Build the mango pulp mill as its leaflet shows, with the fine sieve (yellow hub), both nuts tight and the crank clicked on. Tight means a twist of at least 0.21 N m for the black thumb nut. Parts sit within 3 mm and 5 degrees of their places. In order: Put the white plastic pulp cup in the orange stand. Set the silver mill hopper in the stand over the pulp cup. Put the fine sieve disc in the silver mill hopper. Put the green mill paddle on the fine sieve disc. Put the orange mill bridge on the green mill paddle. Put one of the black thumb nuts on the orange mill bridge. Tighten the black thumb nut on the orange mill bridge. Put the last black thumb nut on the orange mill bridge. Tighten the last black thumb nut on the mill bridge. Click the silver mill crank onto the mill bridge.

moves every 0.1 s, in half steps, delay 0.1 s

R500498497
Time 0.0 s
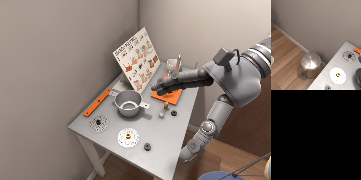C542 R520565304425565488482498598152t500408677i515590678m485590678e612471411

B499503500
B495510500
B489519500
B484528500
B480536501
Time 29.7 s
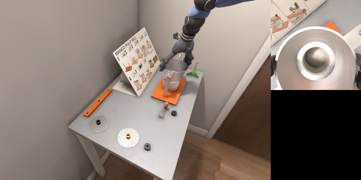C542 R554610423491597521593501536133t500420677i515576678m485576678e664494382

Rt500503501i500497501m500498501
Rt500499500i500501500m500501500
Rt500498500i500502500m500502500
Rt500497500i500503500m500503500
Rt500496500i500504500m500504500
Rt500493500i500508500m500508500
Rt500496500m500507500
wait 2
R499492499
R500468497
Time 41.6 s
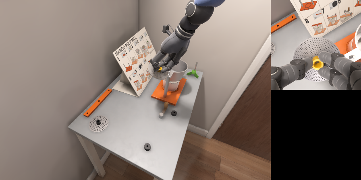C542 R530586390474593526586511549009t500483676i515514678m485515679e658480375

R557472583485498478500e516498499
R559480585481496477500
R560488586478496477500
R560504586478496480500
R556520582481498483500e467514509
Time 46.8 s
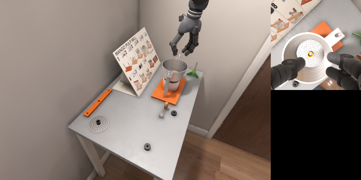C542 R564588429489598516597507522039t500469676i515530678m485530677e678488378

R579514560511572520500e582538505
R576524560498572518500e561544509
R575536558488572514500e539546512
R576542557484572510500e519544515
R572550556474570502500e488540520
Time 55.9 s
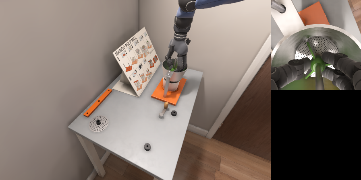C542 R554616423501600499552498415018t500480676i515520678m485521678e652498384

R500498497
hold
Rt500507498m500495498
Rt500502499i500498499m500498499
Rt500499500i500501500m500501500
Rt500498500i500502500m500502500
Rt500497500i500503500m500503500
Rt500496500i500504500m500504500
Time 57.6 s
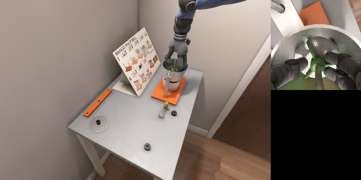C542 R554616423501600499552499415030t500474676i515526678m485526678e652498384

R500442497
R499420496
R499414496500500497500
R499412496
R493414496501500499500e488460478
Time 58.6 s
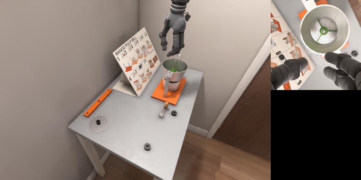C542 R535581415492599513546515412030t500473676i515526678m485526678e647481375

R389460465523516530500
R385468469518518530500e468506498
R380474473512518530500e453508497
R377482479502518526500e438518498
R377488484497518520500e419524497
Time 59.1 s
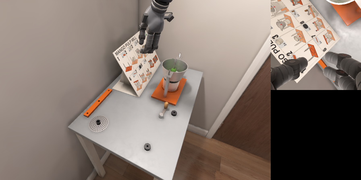C542 R506573409473592529526536410030t500473676i515526678m485526678e639480373

R376498488494518517500e404530492
R376510491491518514500e397538488
R381526497493518513500e393548486
R385540504494518511500e389556485
R397562507497520506500e386564479
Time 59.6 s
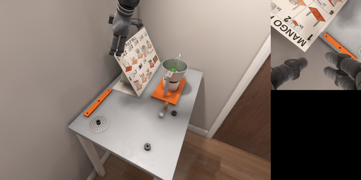C542 R473576407467591527506531405030t500473676i515526678m485526678e612487369

R409580512501520501500e385568472
R429598515507520499500
R451608519513522496500
R474618519518520496500
R488622520520518498500e442574486
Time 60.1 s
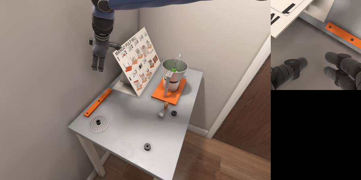C542 R453602412475590536489534407030t500473676i515526678m485526678e583504361

R504620521518514499500
R514612520516510499500
R517590515
R511564506
R506532500503500500500
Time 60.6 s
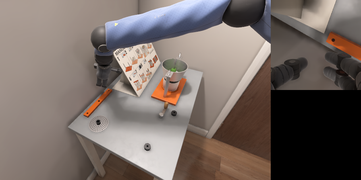C542 R455631417480585548481545413030t500473676i515526678m485526678e575522362

hold
hold
hold
R501498499
hold
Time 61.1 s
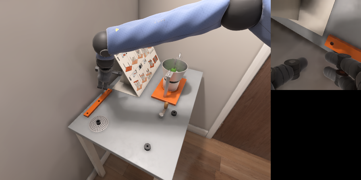C542 R455633417480585549481546413030t500473676i515526678m485526678e574523362

R501498499
R501498499
hold
hold
R501512504
R503528511
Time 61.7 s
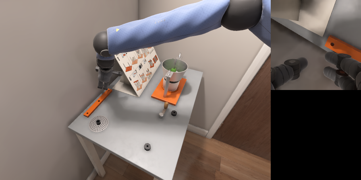C542 R455633418480585549481546413030t500473676i515526678m485526678e575524362

R504536513e492530500
R504532510
R503522503
R503516500
R501514499
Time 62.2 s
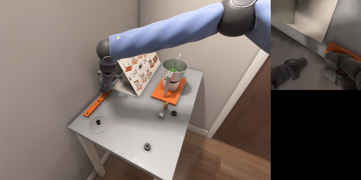C542 R456642421480585549481546413030t500473676i515526678m485526678e574529363

R500514497
R499510496
hold
R500506486500494500500i500505502
R501506472499488499500i500506502
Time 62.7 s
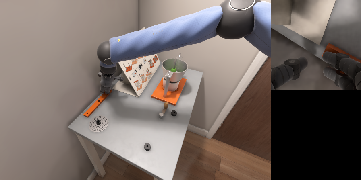C542 R456644420480585549482546413028t500473676i515521676m485526678e574530363

R504504463497486497500i500509503
R507504463497486497500i500512504
R508504468499486499500i500513504
R508504470499486499500i500515504
R508502470496486498500i500515504
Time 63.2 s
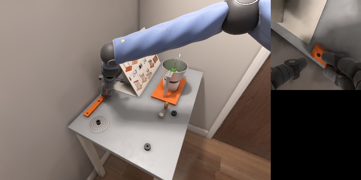C542 R457645412476586545494545411027t500473676i515520676m485526678e579527366

R511502473496484498500i500515504e515492510
R515502478497486497500i500504501
R515498478497486497500i500498500m500501501
R516498479496486498500i500497499
R519498485496486498500i500497499
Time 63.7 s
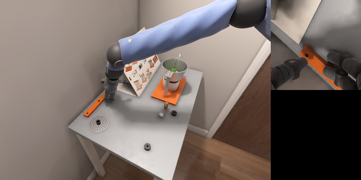C542 R460645406472588539505542410032t500473676i515529679m485525678e583523368

R520498486497486497500i500497499
R522498488497486497500
R524498491496486498500
R526498492496486498500
R527498496497486497500
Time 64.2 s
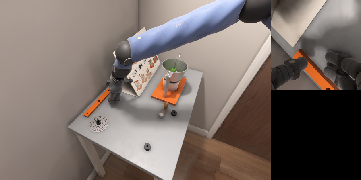C542 R466646403469589532519539410031t500473676i515526678m485526678e593521373

R527498496497484497500
R527496499499486499500
R528496501499488499500
R517498500
R506498500497498500500
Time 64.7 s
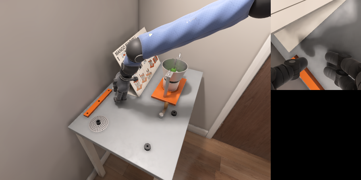C542 R473645403467590527531537412031t500473676i515526678m485526678e601519377

R499498496
hold
hold
hold
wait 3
R499468496
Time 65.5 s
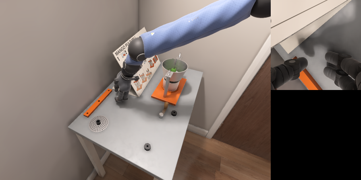C542 R473646403467591526531536412031t500473676i515526678m485526678e601519377

R494442497e499470490
R480444500
R467466501
R474486502
R490494501
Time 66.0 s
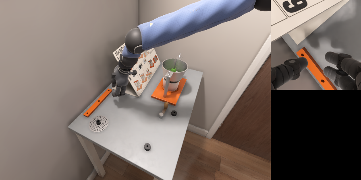C542 R469636404467591526531536412030t500473676i515526678m485526678e598514374

hold
hold
Rt500499501
Rt500490504i500509503m500509503
Rt500472507i500530506m500530506
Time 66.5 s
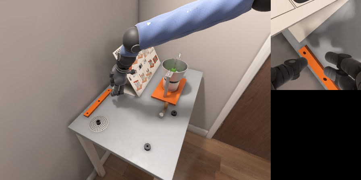C542 R468635404467591526531536412032t500472677i515526678m485526678e598514374

Rt500454504i500545503m500545503
Rt500451497i500552496m500553496
Rt500464494i500537494m500537494
Rt500480494
Rt500491497
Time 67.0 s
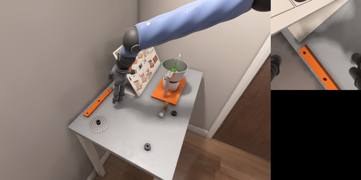C542 R468636404467591526531536412145t500417680i515583680m485584680e598514374

hold
R497496494t500503500i500496500m500497500
R485488476500502500500t500512500i500488500m500489500
R473480454496510501500t500512500m500489500
R473472448484534504500t500510499i500490499m500490499
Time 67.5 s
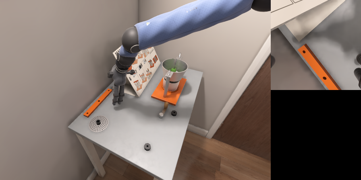C542 R466634401467591526530536411142t500417677i515581679m485582679e595513373

R481468457474558508500t500507499i500490499m500490499e472516491
R488468467470570509500t500506500i500489500m500490500e478520494
R492470472470572509500t500506500i500488500m500489500e476526495
R494472476472572508500t500507500i500488500m500488500e478524494
R495472477473572506500t500507500i500495500m500490500
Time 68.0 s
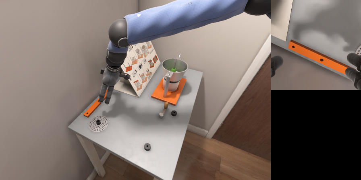C542 R462627392472594521479516403117t500427677i515566678m485568678e592516371

R495472477474572505500t500508500i500495500m500495500
R496472479476572504500t500508500m500498500
R498472480477574502500t500498500m500498500e469508482
R498474480477574502500t500501500i500495500m500495500e465490475
R495480480479574501500t500504500i500499500m500499500e461480468
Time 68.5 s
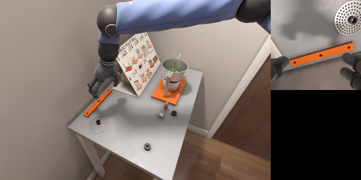C542 R462621386480597515421493438099t500437677i515558678m485558678e587520369

R490492484480574500500i500498500m500498500e457490466
R487508493482574498500i500502500m500502500e449502463
R486524502482576495500e446516460
R484534510483576494500e428524450
R481540512486570491500e419536441
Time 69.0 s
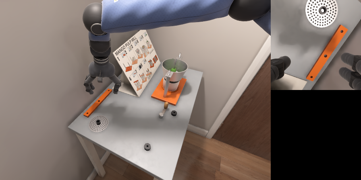C542 R459622384490599507402489514094t500441677i515557678m485557678e572518358

R476552515490548490500e411558433
R474566519492526488500e403572418
R478562515496510493500e418572429
R486546505500502497500e453560459
R497530503e479540484
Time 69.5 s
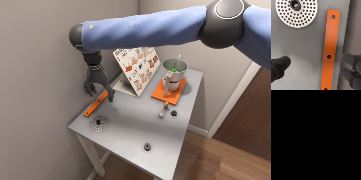C542 R453638388500600499411501546094t500441677i515557678m485557678e553533343

Re489522491
hold
hold
R502498496
hold
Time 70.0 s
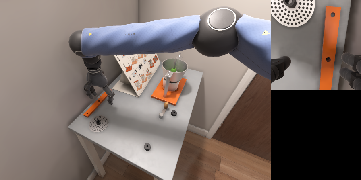C542 R453641388500600500411500545094t500441677i515557678m485557678e553534343

hold
R504500496
hold
hold
hold
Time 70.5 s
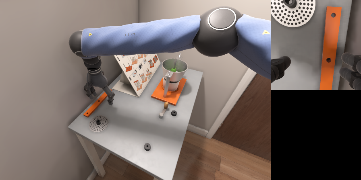C542 R453641388500600500411500545094t500441677i515557678m485557678e553534343

R516498479
R531498460
R532496458
R525498465
R513498479
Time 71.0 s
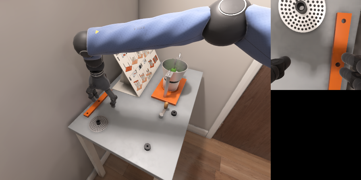C542 R458641382500600501411500545094t500441677i515557678m485558678e563528352

hold
hold
hold
hold
Rt500495501i500505501m500505501
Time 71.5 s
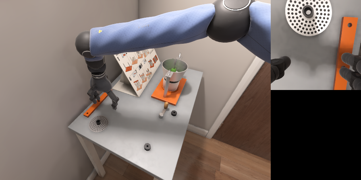C542 R459641380500600500411500545094t500441677i515558678m485558678e563528353

Rt500488503i500513502m500516502
Rt500474501i500526501m500521501
Rt500476500i500526499m500526499
Rt500483498m500518498
Rt500492498i500508498m500510498
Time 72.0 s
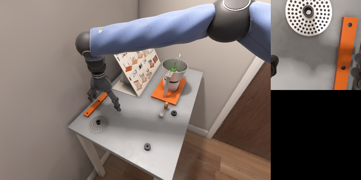C542 R459641380500600500411500545152t500412678i515587679m485588679e563528353

hold
Rt500497499i500502500
R501496499501498501500t500503499i500496500m500496500
R500480508508488512500t500512500i500487500m500488500
R501464521516474520500m500488500e563458545
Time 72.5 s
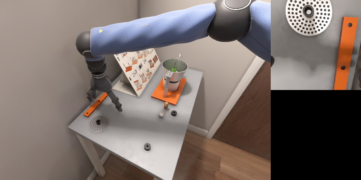C542 R459641381499600501410498544152t500411677i515587678m485587678e564528353

R503456538525460526500t500510500i500489500m500489500e577446551
R500460550532446528500t500507500i500496500m500496500
R499468559536440524500t500503500i500501500m500501500
R496478565539438515500t500497500i500497500m500498500
R494490569541440511500t500498500i500498500e541480519
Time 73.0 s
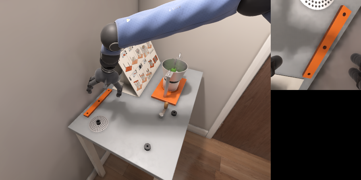C542 R458631394473594521404473496129t500424677i515576678m485576678e583515366

R495502568539448509500t500500499i500499500m500499500
R497520547530466508500t500507501i500496501m500497501e526524525
R500532520517484506500t500502500i500499500m500499500e518550527
R498524504t500504500i500496500m500496500e509542519
Rt500499499i500501499m500500499
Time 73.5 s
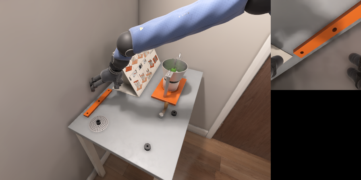C542 R457636407459585533413474458123t500426677i515571679m485572679e592517372

Rt500502500i500499500m500499500
Rt500499500i500503500m500502500
Ri500502500
hold
R499498499
R497498500
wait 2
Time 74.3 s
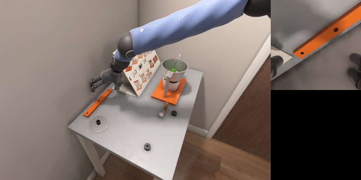C542 R456636407458585533413473458124t500426677i515573678m485572679e592517372

R496500496500492500500
R492500491500484500500m500502499e505526511
R490502490500482500500e510536516
R492502491500482500500m500501500e510530513
R492500491500482500500
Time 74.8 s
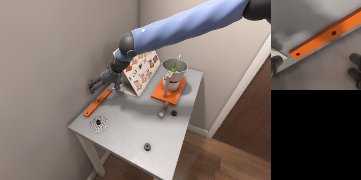C542 R454637406455585527419474447125t500426677i515573678m485573678e595521375

R492500491500482500500
R492500488500482500500m500499500
R490502490500480500500
R492502491500480500500
R492502491500482500500
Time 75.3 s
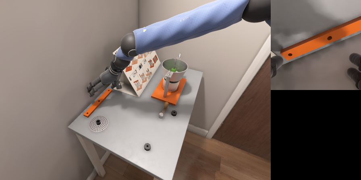C542 R452638404451585519430474434124t500426677i515573678m485573678e596522375

R492502488500482500500
R492502488500480500500
R490500490500480500500
R492500491500482500500
R492508491501486501500e492510497
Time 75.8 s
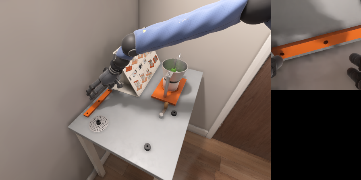C542 R450639402449585510441474423124t500426677i515573678m485573678e595523376

R494514494500492503500
R499516496
R501518499500500500500
R501512499
R502512496t500498500
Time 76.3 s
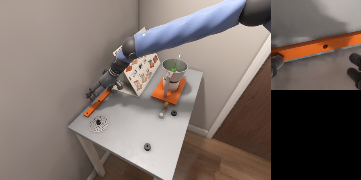C542 R449642401448585509446475420123t500427677i515573678m485573678e594525375

R507510485496504498500
R516510471494508497500t500497499
R526510461493512496500
R531510463493514496500
R533510465493514496500e510498504
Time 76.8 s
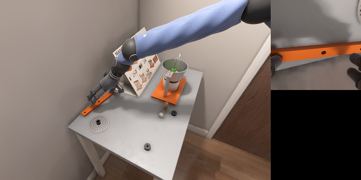C542 R453643395451586512439477424126t500425676i515573678m485573678e596523375

R536510471493514496500t500500501
R537510475492514494500t500500501
R543510481492514494500
R544510486493514496500
R544510491493514496500
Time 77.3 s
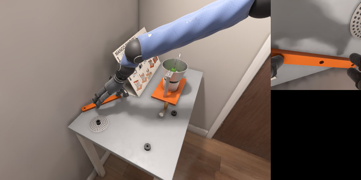C542 R463643390457589517430479431122t500428677i515573678m485573678e599518376

R543510495493514496500
R540512498492512497500t500496499
R527510499493508498500t500495499e514508509
Rt500493499
Rt500492499
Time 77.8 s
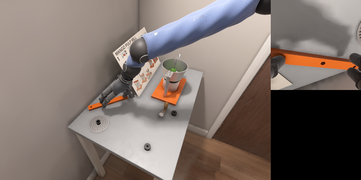C542 R471643390462591518425481437121t500430677i515573678m485573678e602516377

R503510497t500492499
R503506497t500491499
R503486497t500490499
R499466499
R482460501t500495499
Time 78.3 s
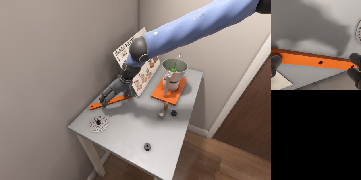C542 R471642390462591517425480437128t500422677i515573678m485573678e602516377

R469472502t500502500
R475490499t500505501
hold
Rt500503500
Rt500502500
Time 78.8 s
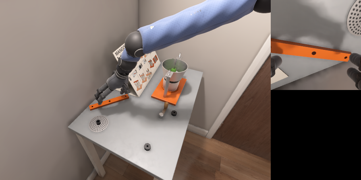C542 R466637391461591516424479438126t500425677i515573678m485573678e601515376

hold
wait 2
R499496496
hold
hold
R500498497
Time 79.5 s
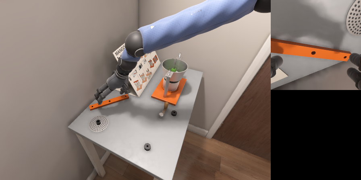C542 R466637391461591516425479438125t500425677i515573678m485573678e600515376

hold
Rt500499500i500501500m500501500
Rt500495501i500505501m500506501
Rt500489501i500510501m500510501
Rt500486500i500510501m500510501
Rt500491500i500512499m500511499
hold
Rt500499500m500505499
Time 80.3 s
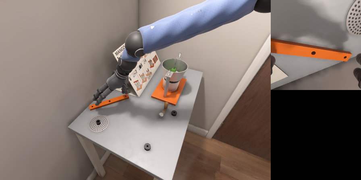C542 R466637391461591516425479438152t500411677i515590678m485589678e600515376

Rt500497499
hold
R504488496496510498500t500508499i500491500m500491500
R510470493487526498500t500512500i500488500m500487500e497494497
R513456490480544497500t500512500i500489500m500489500e496492496
